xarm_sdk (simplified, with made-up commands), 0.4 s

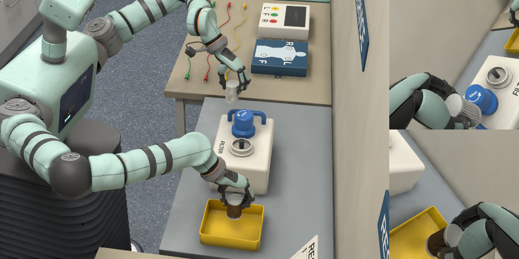R 637 -152 101, 0 0 -100, 96 29 0, 31, tips 13 17 104, 17 61 105, 3 60 105. L 538 159 229, -1 0 -100, -99 11 1, 31, tips 13 -19 104, 18 -62 105, 3 -62 105. Base. Camera 896 -1145 1091, -27 75 -60, 95 33 -2
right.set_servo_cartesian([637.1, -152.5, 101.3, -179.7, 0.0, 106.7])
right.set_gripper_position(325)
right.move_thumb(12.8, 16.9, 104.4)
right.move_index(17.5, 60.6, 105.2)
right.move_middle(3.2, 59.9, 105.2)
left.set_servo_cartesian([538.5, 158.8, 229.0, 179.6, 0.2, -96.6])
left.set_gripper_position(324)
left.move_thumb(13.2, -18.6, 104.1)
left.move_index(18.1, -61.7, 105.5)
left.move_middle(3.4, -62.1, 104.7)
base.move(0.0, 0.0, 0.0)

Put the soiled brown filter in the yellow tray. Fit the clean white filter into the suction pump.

right.set_servo_cartesian([636.4, -152.1, 101.6, -179.7, 0.1, 106.6])
right.set_gripper_position(170)
right.move_thumb(13.8, 30.5, 101.5)
right.move_index(17.9, 50.8, 103.2)
right.move_middle(3.6, 54.4, 103.2)
left.set_servo_cartesian([583.6, 79.7, 227.9, 180.0, 0.0, -112.2])
left.set_gripper_position(167)
left.move_thumb(14.6, -30.8, 101.4)
left.move_index(17.6, -52.4, 103.5)
left.move_middle(3.5, -59.4, 104.0)
base.move(-0.1, 0.0, 0.0)
